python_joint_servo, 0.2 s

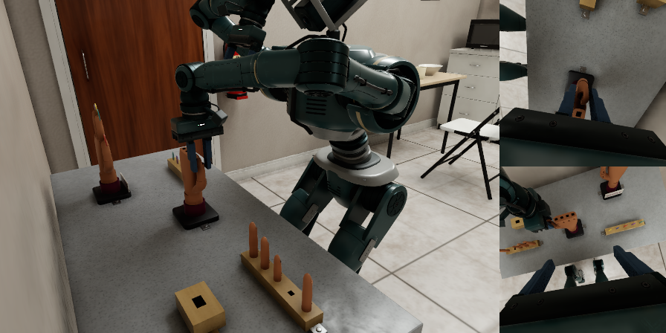R joints 136 33 -79 126 -63 97 -83, 295 -86 368, 43 0 -90, -1 -100 0, 110. L joints 110 18 -105 91 -71 82 -20, 460 37 180, 0 0 -100, 100 2 0, 25. Torso joints 310. Base. Camera 740 773 510, -45 -80 -40, -87 50 -3
right.servo_j([2.368, 0.580, -1.386, 2.194, -1.102, 1.698, -1.455])
right.gripper.move(0.110)
left.servo_j([1.927, 0.316, -1.836, 1.583, -1.233, 1.428, -0.352])
left.gripper.move(0.025)
torso.move(0.310)
base.move(0.000, 0.000, 0.000)

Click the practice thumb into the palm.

right.servo_j([2.367, 0.580, -1.387, 2.195, -1.103, 1.697, -1.455])
left.servo_j([1.927, 0.313, -1.834, 1.576, -1.227, 1.435, -0.356])
left.gripper.move(0.036)
